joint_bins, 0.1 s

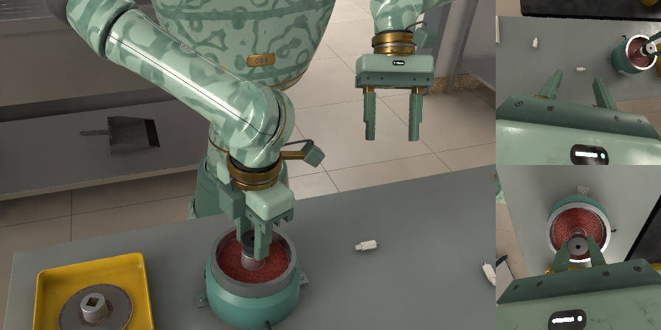R joints 85 17 -107 64 -112 82 -86, 544 -130 110, 0 0 -100, 94 35 0, 32. L joints 84 44 -102 126 61 -80 -78, 452 125 194, 56 -17 -81, -27 -96 2, 58. Torso joints 439. Camera 1012 -268 620, -77 21 -61, 26 96 1

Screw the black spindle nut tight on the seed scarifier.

126 128 131 128 125 130 170 52 128 128 128 128 128 128 128 134 128
